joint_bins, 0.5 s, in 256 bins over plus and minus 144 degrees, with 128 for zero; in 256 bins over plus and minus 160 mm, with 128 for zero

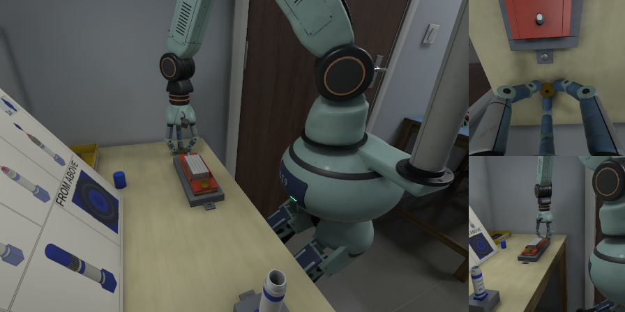R joints 31 28 121 14 24 -19, 324 -216 15, 0 1 -100, 91 -42 -1, 22, tips 0 -19 147, 17 10 147, -17 10 146. Torso joints 200. Base. Camera 360 469 337, -27 -85 -45, -96 27 7

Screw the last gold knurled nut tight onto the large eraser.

128 127 128 127 129 128 9 128 133 126 122 124 125 133 125 126 128 128 128 128
